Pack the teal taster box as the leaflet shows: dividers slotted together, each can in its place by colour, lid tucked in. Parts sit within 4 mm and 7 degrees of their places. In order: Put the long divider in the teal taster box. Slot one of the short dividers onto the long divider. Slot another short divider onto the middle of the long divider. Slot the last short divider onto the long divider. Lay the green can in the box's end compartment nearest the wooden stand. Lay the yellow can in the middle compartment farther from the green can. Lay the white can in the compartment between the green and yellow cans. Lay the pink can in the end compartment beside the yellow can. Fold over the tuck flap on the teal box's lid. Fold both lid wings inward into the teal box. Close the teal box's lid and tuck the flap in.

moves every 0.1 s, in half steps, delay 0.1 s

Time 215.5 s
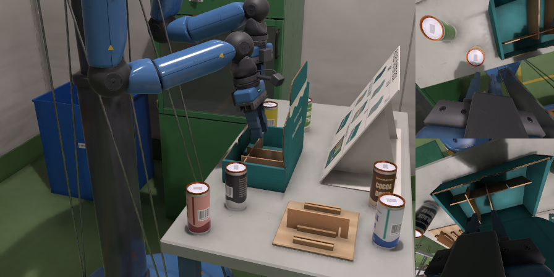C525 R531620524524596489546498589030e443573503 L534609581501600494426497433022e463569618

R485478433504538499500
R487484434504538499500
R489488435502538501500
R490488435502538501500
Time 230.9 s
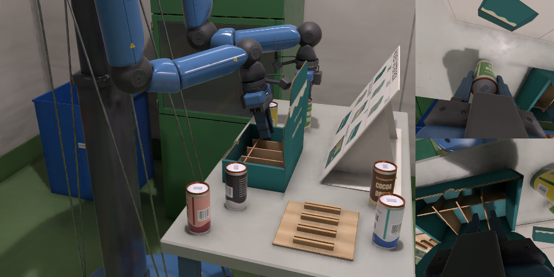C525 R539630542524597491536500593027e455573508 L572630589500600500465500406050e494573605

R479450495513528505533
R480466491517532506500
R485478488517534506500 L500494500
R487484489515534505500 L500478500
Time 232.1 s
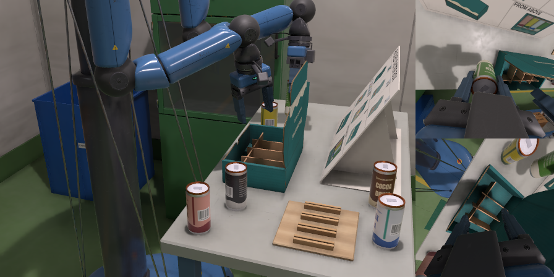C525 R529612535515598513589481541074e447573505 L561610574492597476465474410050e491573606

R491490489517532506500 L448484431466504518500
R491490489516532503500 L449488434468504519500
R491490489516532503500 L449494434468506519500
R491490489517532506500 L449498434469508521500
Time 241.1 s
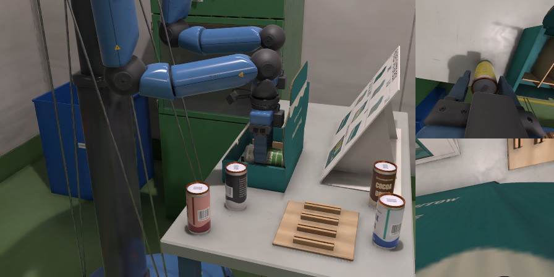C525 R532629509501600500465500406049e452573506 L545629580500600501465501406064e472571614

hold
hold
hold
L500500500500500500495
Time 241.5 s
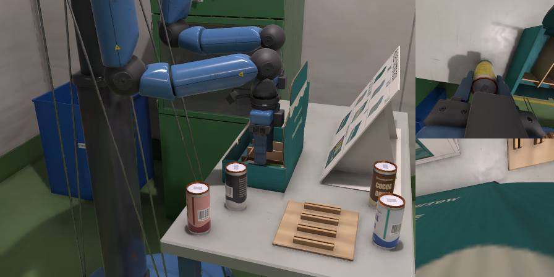C525 R532629509501600500465500406056e452573506 L545629580500600501465501406050e472571614

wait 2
R497480501 L500480500
R498456499501498498518 L499458497498500499500
R496434488500494494500 L496434492493500502500
R489422477498488487500 L491420482488500504500
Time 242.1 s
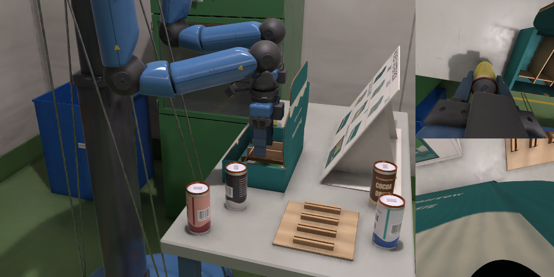C525 R532623508502600500466501406056e451573506 L544623580500600500465500406050e472571614

R485432482500478483500 L487426464480502508500
R487450494501470484500 L481444449473504512500
R491466501501468484500 L481462445468504514500
R495476509503468486500 L482476443467504516500
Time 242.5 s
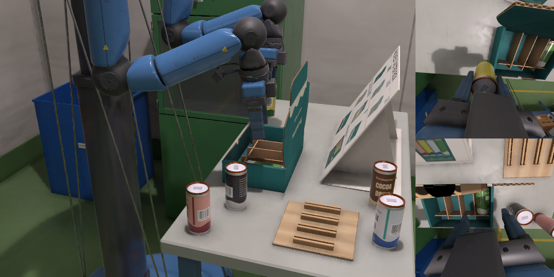C525 R529609505514599502484504401074e445573506 L541609571493598483464481409050e474572612

R495482515503466486500 L482488443468504519500
R494486517503466486500 L481496445468504519500
R493490519504466489500 L481502445468504519500
R493490521504466489500 L482504443470506519500
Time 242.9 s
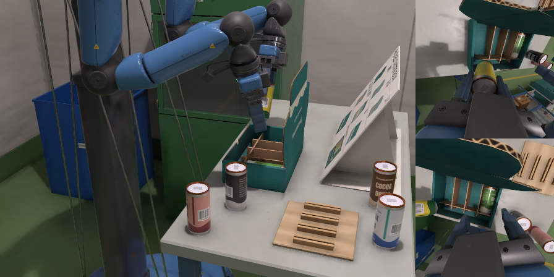C525 R528605509523597509510507401074e439572506 L537607559479589460466455417050e476572611

R493492521505466487500 L483504444470506519500
R493492521505464487500 L483506445469506521500
R492494523504464489500 L482506447471506522500
R494496523504466489500 L482506447471506522500
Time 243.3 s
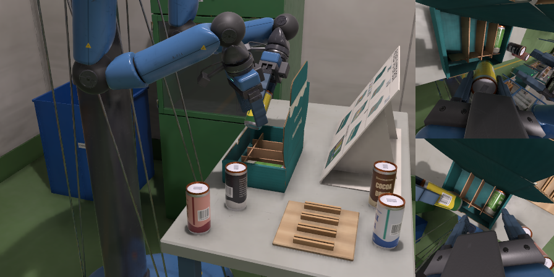C525 R526604513528594519537507407074e434572506 L533608546464574443471433431050e480573610

R494498523504466489500 L483504450472504520500
R492498523504466489500 L487504453473504518500
R492498525505466487500 L489504464478504516500
R492500525503466486500 L491502476486502510500
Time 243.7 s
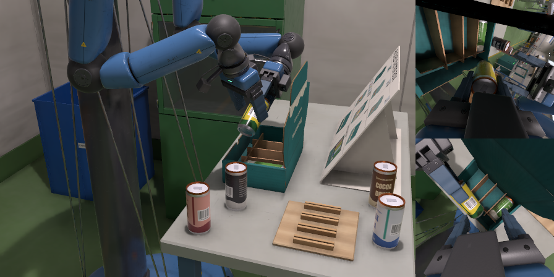C525 R525603518530591528558506419074e431571507 L530609537453557432478419446050e484573608

R492500525502466488500 L496500488494502504500
R492500525503468491500
R493500519503476492500
R495500513502484494500
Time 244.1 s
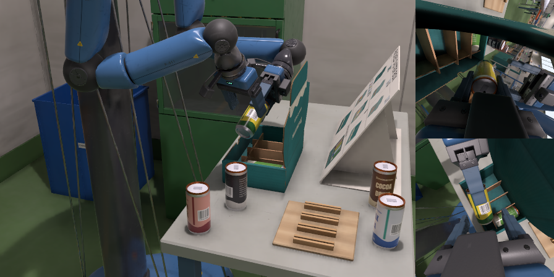C525 R523603523530588538577501436074e429571507 L529610533450551430482414452050e486573607

hold
hold
hold
R502512505503498499488
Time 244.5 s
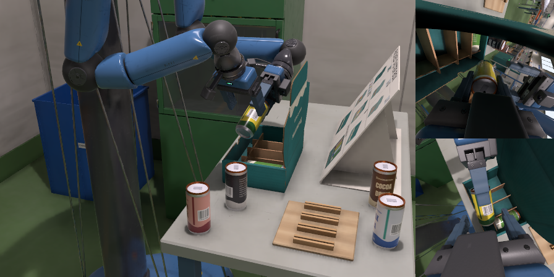C525 R523603525529587540581500442074e428570507 L529610533450551430482415451050e486573607

R504524512
R507532515 L500498500497500501500
R511534517
R512530515
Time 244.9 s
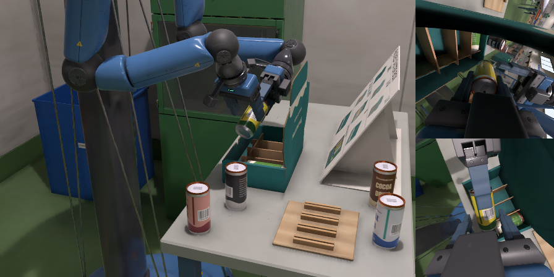C525 R524609527529586542582500443062e428570507 L529610533450550429482414452050e486573607

R509522511
R504512508
hold
hold
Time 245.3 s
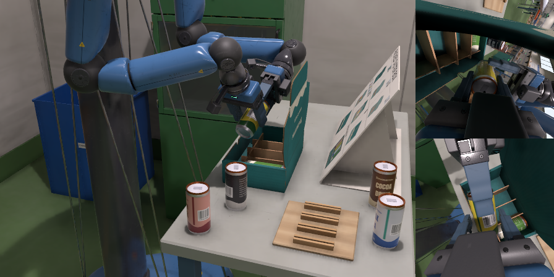C525 R526613530529586542582500442062e429571506 L529610533450550429482414452050e486573607

R498500499500500500483
hold
hold
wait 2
R500498500
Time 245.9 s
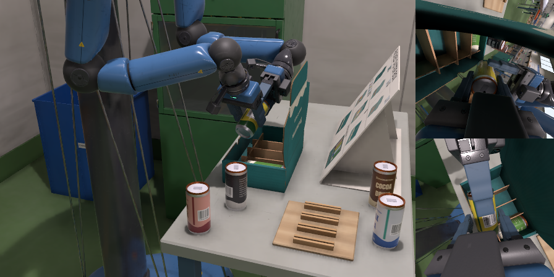C525 R526613530529586542582500442058e429571506 L529610533450550429482414452050e486573607

L500498500500498500500
hold
R500500500500500500495 L500500500
hold
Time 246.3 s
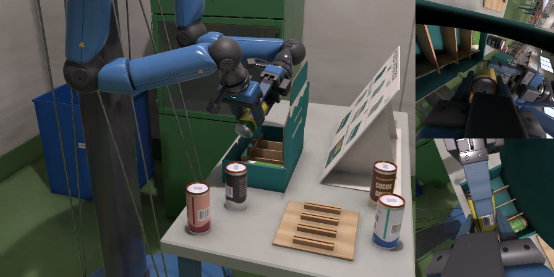C525 R526613530529586542582500443049e429571506 L529609533450550429482414452050e486573607

hold
L500500500500500500516
hold
hold
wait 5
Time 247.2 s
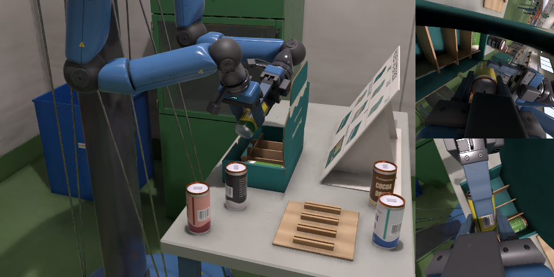C525 R526613529529586542582500442049e429571506 L529610533450550429482414452055e486573607

L501498503
R501498503499506502500 L508490513
R503498503498514506500 L518480527
R508500503497524509500 L525472545499502496500
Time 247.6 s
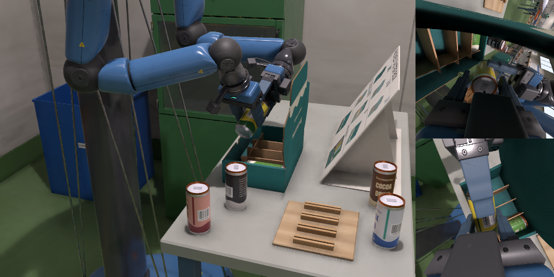C525 R526613530529587541581500441049e429571505 L530609535450550429482414452066e486573607

R509502505497530514500 L525472557499504491500
R508502507497532516500 L511488554500508481500
R508502507495534515500 L497508546499512472500
R509502505495534513500 L490518535500516470500
